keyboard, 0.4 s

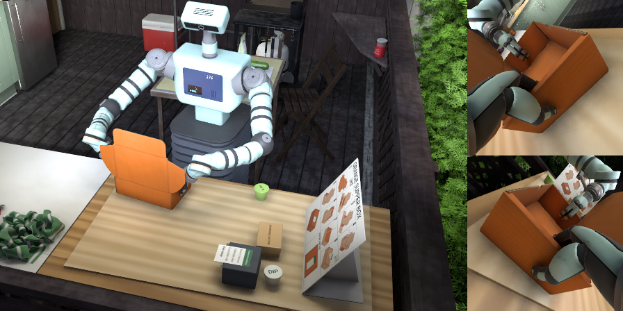R -383 1217 1610, 12 99 -5, 92 -13 -36, 22, tips 13 25 103, 17 59 105, 3 59 106. L -166 1215 1515, -4 100 0, 92 3 -39, 4, tips 14 -32 103, 19 -48 105, 3 -48 103. Base. Camera 1263, 2 56 83, 100 -4 0

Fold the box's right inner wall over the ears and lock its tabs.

R> d1 f3 s2 i2 j5 x14 thumb -1 2 0 L> x3
